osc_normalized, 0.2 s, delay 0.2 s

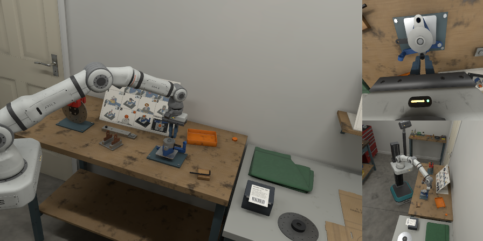R 762 158 104, 0 0 -100, -82 58 1, 12. Base. Camera 379 -1023 852, 29 83 -47, 95 -28 10

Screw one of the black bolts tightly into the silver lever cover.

[-0.002, 0.000, -0.006, 0.000, 0.000, 0.000, 1.00, 0.000, 0.000, 0.000]
